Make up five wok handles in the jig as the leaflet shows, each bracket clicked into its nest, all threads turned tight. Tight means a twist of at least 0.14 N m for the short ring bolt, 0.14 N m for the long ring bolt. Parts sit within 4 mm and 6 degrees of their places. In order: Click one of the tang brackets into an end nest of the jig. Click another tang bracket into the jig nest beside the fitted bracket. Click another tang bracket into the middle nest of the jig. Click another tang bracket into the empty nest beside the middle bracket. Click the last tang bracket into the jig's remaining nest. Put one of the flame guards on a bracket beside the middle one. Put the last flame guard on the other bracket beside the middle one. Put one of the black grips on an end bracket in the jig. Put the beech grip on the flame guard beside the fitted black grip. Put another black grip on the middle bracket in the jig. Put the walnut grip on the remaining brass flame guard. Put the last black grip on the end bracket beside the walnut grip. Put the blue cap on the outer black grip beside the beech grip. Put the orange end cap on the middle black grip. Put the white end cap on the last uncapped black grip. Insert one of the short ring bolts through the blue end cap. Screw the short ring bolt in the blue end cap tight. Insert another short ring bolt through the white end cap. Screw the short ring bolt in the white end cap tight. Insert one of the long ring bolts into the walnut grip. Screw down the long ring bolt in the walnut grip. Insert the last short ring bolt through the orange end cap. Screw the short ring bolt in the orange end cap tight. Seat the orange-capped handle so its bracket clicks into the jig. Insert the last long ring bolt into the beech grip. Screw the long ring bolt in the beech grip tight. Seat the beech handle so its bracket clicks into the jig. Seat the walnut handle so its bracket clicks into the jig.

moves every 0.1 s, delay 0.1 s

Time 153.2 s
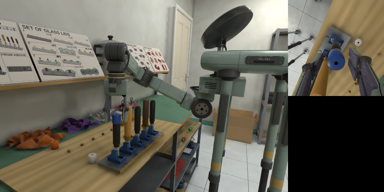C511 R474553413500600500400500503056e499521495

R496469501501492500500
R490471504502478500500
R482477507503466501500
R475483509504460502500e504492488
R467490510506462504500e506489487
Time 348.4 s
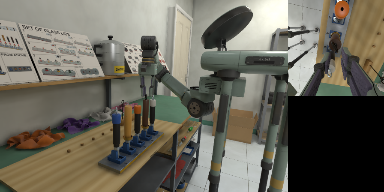C511 R504538476500600500406500534024e531518552

R483506529501537499500e530489515
R478508524501542499500e521492509
R478508524501544500500e517494506
R478508524501545500500e518492504
R478508523501544500500
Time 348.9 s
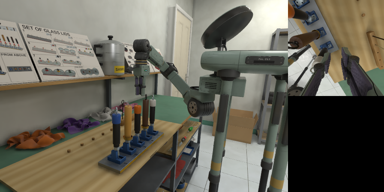C511 R495542489502600501450500587024e542515556

R478509524500543499500e514491501
R479508524500542499500e503504505
R480508525500544499500e499508506
R482509525500543498500e504501503
R484509526499543497500e504506505
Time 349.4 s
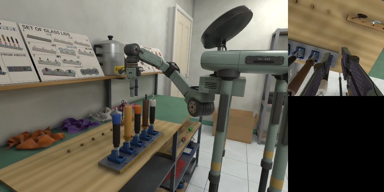C511 R484546503505600498530500595024e547513558

R487508527497543496500e503509507
R489508528496541495500e509505507
R491508529494542495500
R494508527493541496500e517508511
R495507529491540497500e517519517
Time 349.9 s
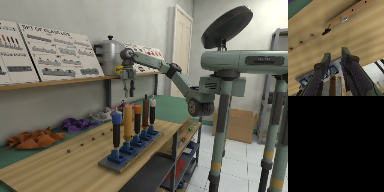C511 R477551518507598484590500543024e551516561

R496507529490538498500e523518517
R498507529489538499500
R499507528490537501500
R498506525491532502500e531514512
R498504519493524502500e520521512
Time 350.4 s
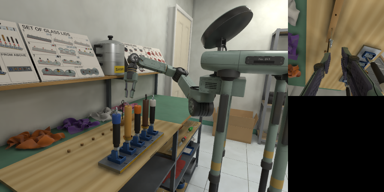C511 R476555534490593465596500473024e566523569

R499503512496516502500e514515508
R500502506498509501500
R500501503499504501500
hold
R500500501500501500500
